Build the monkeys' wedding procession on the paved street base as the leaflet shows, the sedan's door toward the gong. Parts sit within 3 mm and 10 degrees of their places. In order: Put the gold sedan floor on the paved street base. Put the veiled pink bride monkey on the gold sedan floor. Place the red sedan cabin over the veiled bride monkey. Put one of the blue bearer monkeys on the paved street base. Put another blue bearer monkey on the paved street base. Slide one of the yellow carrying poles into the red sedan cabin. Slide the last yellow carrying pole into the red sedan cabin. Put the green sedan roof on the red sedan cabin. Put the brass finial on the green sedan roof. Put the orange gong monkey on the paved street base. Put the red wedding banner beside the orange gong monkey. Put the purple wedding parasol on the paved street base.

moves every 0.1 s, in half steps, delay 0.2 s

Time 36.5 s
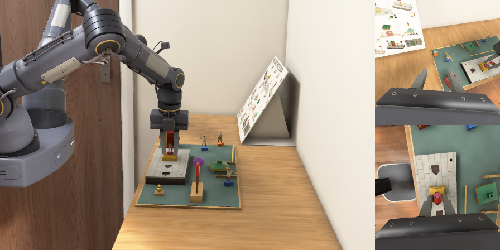C515 R490620634501599510600500495026e450525569 L492596702562571468454500411052e393521754

R491450456516526499500 L486522483500538500500
R488472445517530498500 L486520483501536501500
R487484443518532496500 L488522484501536501500
R488488447519530493500 L489520486501536501500
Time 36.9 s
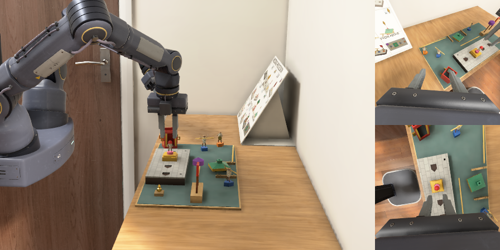C515 R488609628504598519598500480026e441518558 L490601699551572452432500427060e394541764

R491490450519530493500 L488520487501534501500
R491490450519532493500 L486522486503536500500
R493490452517532492500 L488524484503536500500
R493490452516530490500 L489524486501534501500
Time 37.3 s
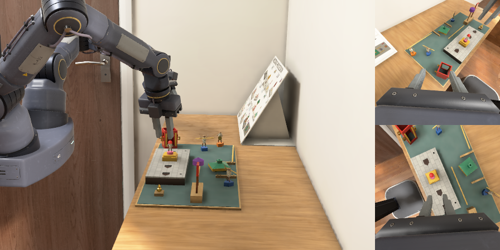C515 R486606616514594530590500457026e430513546 L487606696536573441415500448060e398555767

R493490452514530489500 L491528481500528500500
R493488449514532489500 L493530479500524500500
R493488452514530489500 L497518486
R494490450513530488500 L499504493503504500500
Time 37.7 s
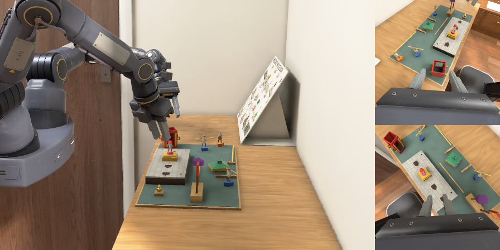C515 R485604606530589536578500437026e417507541 L485613693521573435405500470060e405564767

R493488446513532485500
R491486445512530483500
R491486442510530485500
R492486436510532485500
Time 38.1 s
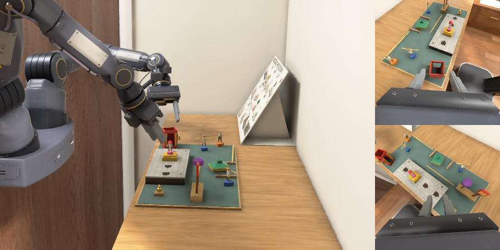C515 R484602594547581535560500420026e406502540 L485614691518574435404500474060e406564767

R490484432509530486500
R490484438505524487500
R494490462503514492500
R496496487 L499500501
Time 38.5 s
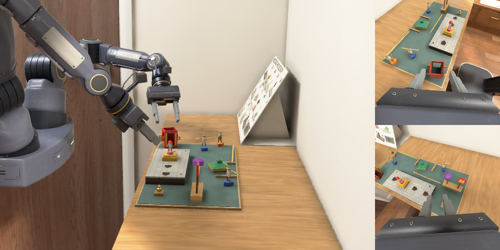C515 R482599581563572528541500409026e396497543 L485614691518574435404500474060e406564767

hold
hold
L502510490
L505520479499498499500
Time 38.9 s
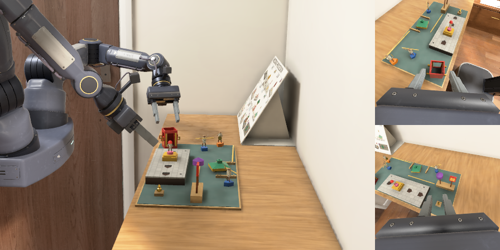C515 R481598578566571526537500407026e395497543 L485614692518574435404500473060e406564767

L506522478
L505520479
L503520483
L502514484
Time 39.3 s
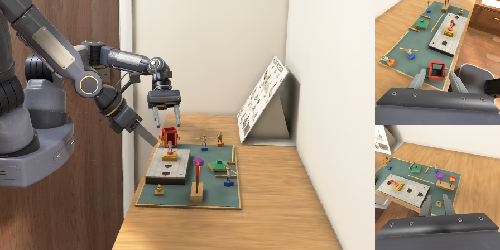C515 R481598578566571526537500407026e395497543 L487618688519573435404500473060e409566766

L502512487
L502510490
L500504494
hold
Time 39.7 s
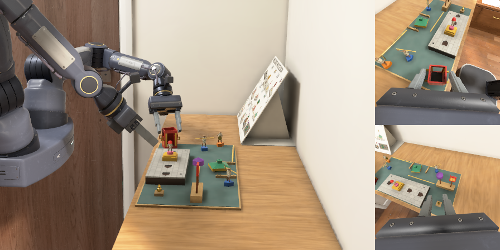C515 R481598578566571526537500407026e395497543 L488622685519573435404500473060e412568765

hold
L497498500500500500497
hold
hold
L499498499500500500497
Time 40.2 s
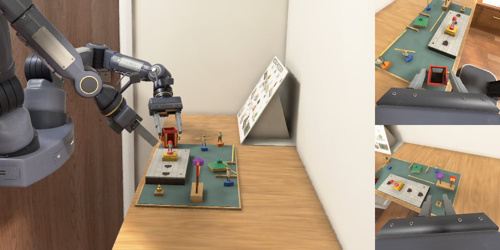C515 R481598578566571526537500407026e395497543 L488622684519573435404500473060e412568765

hold
L499498499500500500497
hold
L499498501500500500497
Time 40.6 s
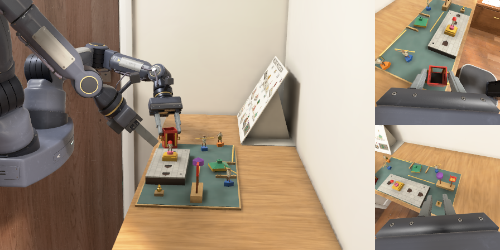C515 R481598578566571526537500407026e395497543 L488622684519573435404500473051e412568765

hold
L499500499500500500497
L499500499
L499498499500500500497
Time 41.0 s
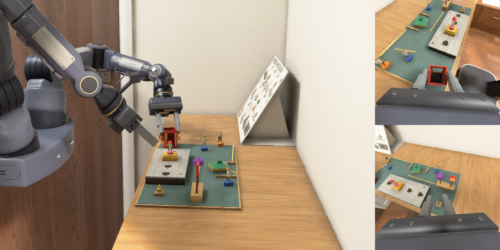C515 R481598578566571526537500407026e395497543 L488622684519573435404500473045e412568765

hold
L497498500501500499497
hold
hold
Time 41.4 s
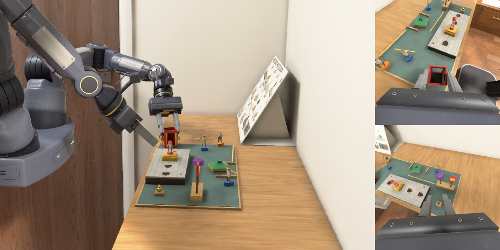C515 R481598578566571526537500407026e395497543 L488622684519573435404500473044e412568765

hold
L499498499500500500497
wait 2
L499476499
L497452497500502500500
L498434483500508500500
L499430465500512500500
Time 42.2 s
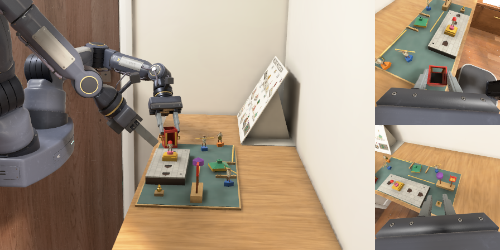C515 R482598578566571526537500407026e395497543 L488619684519574435404500473044e412565765

L501442435500516500500
L502458410500518500500
L502464398500518500500
L502468398500518500500
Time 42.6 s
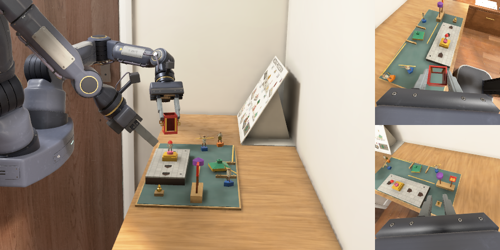C515 R481598578566571526537500407026e395497543 L488606674512574433402500483044e422559760

L502470398500518500500
L502474395497518500500
L502484398499514499500
L502498404500512500500
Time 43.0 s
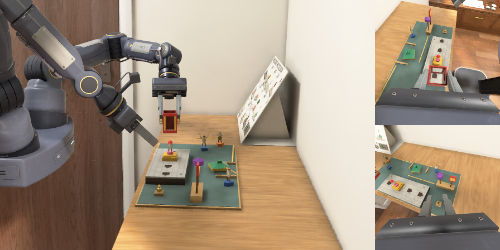C515 R482598577566571526537500407026e395497543 L489599651502574433400500496044e439556749

L501528438500508500500
L501554475
L500554497
L499542501
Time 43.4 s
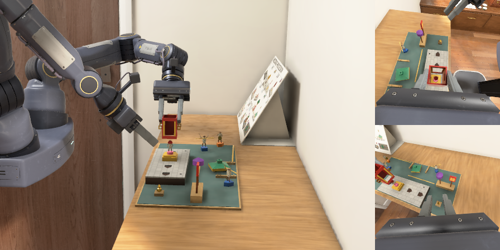C515 R482598577566571526537500407026e395497543 L490603634497574433400499504044e449559739

L497524503
hold
L499500501
hold
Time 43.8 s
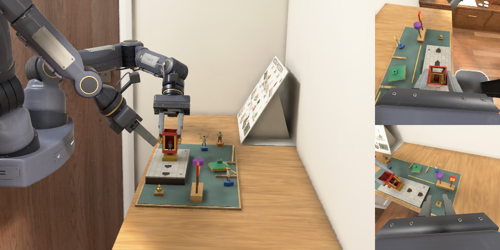C515 R481598577566571526537500407026e395497543 L490611634497573432400500504044e449562740

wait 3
L497500500
L497504500500502500500
L497506500
hold
L499502499
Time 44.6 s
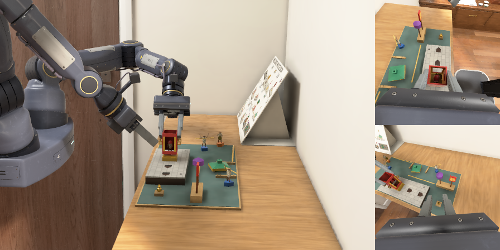C515 R481598577566571526537500407026e395497543 L490612634496574432400500505044e449563739

L499502499
L497504500
L497504500
L497504500
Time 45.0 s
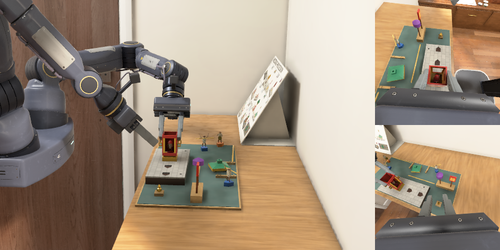C515 R481598577566571526537500407026e395497543 L490612634496574432400500505044e449564739

L499504501
L499502501
hold
hold
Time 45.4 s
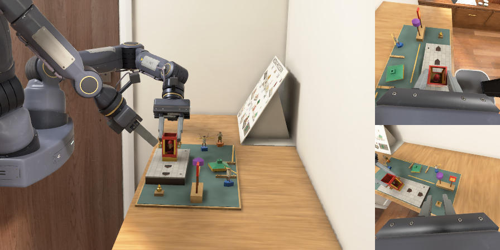C515 R481598577566571526537500407026e395497543 L489614634496574432400500505044e449564739

L499500499500500500508
hold
hold
hold
hold
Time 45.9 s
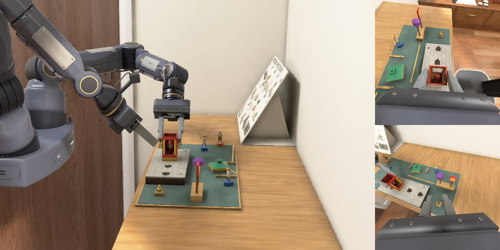C515 R481598577566571526537500407026e395497543 L489614634496574432400500505052e449564739

hold
hold
L499498501
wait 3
L498478518
L499458537500500500497
L500438552
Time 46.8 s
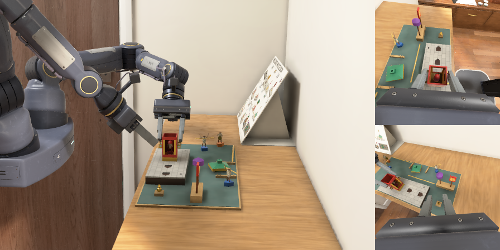C515 R482598577566571526537500407026e395497543 L490612636496573432400500505052e448563740

L506428550499498499500
L527442508499490499497
L550464457497482500500
L567482428497478500496
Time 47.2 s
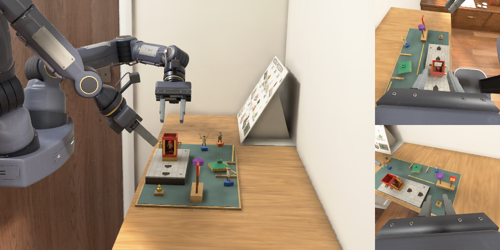C515 R481598578566571526537500407026e395497543 L492599643499573432400501502046e444557744

L571492421497476500500
L574498418496474498500
L573502420494472497500
L571512424494472497500
